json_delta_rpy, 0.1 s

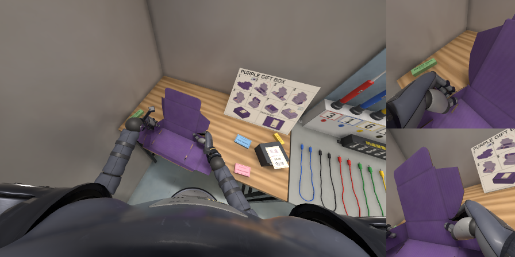R 478 26 58, 43 80 -42, 90 -39 19, 0, tips 20 45 123, 21 57 127, 4 50 125, -12 50 119, -27 47 108. L 521 263 60, 18 -44 -88, -74 -64 18, 0, tips 18 -38 124, 25 -52 126, 5 -49 124, -12 -46 120, -28 -49 109. Base. Head 5 59. Camera 117 7 723, 52 4 -86, 9 -100 0

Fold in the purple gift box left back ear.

{"right": {"position": {"x": 0.3, "y": 0.4, "z": -0.2}}, "left": {"position": {"x": -2.7, "y": -5.9, "z": -0.3}, "rotation": {"roll": 1.7, "pitch": -1.6, "yaw": 6.3}, "grip": 0.01, "middle": {"middle_x": -0.3, "middle_y": -0.9, "middle_z": 1.2}}}
